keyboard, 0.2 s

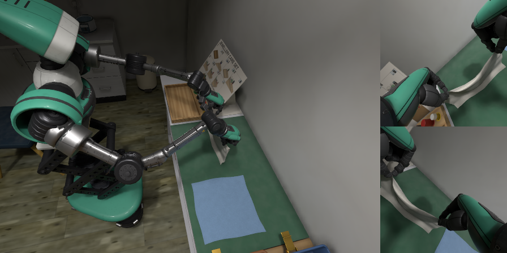R 195 718 526, 1 100 0, 93 -1 36, 0, tips 14 38 126, 17 50 125, 6 45 63, -10 43 56, -22 42 51. L 154 714 697, 0 100 0, -100 0 -8, 0, tips 16 -40 124, 17 -54 125, 7 -45 62, -10 -43 56, -22 -42 51. Base. Camera 863, 4 76 65, 100 -5 0

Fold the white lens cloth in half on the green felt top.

-
